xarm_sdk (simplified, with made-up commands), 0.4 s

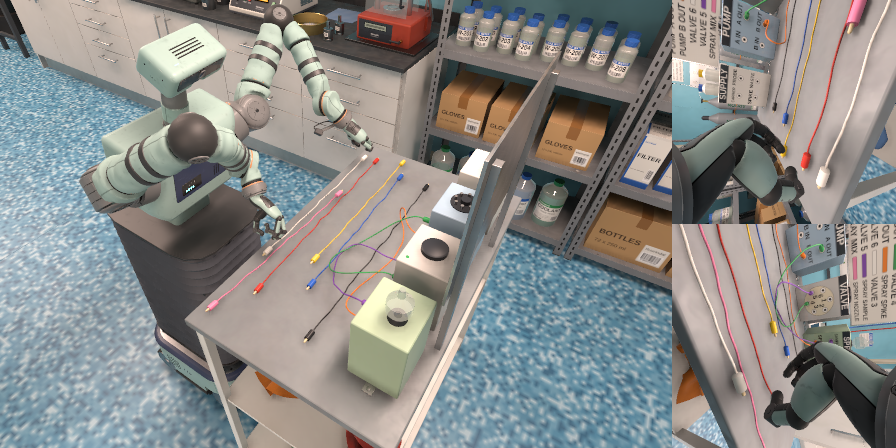R 354 -27 63, 8 -49 -87, 99 15 0, 12, tips 14 22 91, 14 57 91, 5 36 62. L 350 480 65, 7 50 -86, -99 13 0, 13, tips 14 -22 90, 14 -57 92, 5 -36 62. Base. Camera 927 -606 864, -39 62 -68, 84 54 1
right.set_servo_cartesian([353.8, -27.4, 63.1, 179.9, 30.0, 98.7])
right.set_gripper_position(131)
right.move_thumb(14.2, 21.6, 90.5)
right.move_index(14.3, 56.9, 91.2)
right.move_middle(5.2, 36.4, 62.2)
left.set_servo_cartesian([349.9, 479.6, 64.6, 179.9, 30.4, -97.7])
left.set_gripper_position(133)
left.move_thumb(14.4, -21.6, 90.5)
left.move_index(14.4, -57.1, 91.7)
left.move_middle(5.4, -36.4, 62.3)
base.move(0.0, 0.0, 0.0)

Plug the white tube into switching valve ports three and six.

right.set_servo_cartesian([346.5, -23.0, 33.9, 180.2, 30.5, 91.2])
right.set_gripper_position(135)
right.move_thumb(15.0, 21.2, 90.7)
right.move_index(14.3, 56.6, 91.1)
right.move_middle(5.2, 36.4, 62.3)
left.set_servo_cartesian([342.2, 503.1, 34.1, 179.6, 30.4, -90.0])
left.set_gripper_position(130)
left.move_thumb(14.2, -21.9, 90.6)
left.move_middle(5.4, -36.6, 61.6)
base.move(0.1, 0.0, 0.0)
